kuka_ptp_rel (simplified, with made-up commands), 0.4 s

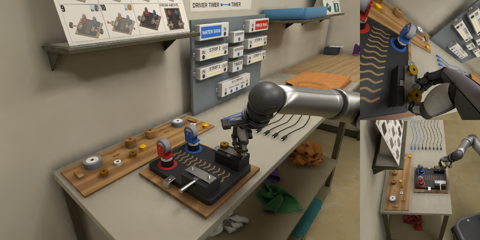R joints 143 99 49 141 -122 -109 94, 350 -335 78, -1 2 -100, 50 -86 -2, 22, tips 12 22 104, 20 56 105, 5 56 106, -9 36 47. Torso joints 703. Base. Camera 247 249 426, 40 -82 -40, -91 -42 -5

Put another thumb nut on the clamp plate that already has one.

PTP_REL {A1 -0.61, A2 14.75, A3 8.51, A4 -5.47, A5 16.57, A6 18.80, A7 -57.59}
GRIP(28.4)
SET_thumb({thumb_x -0.2, thumb_y -3.0, thumb_z 0.1})
SET_index({index_x 0.1, index_y 2.6, index_z 0.1})
SET_middle({middle_x -0.2, middle_y 2.7, middle_z 0.2})
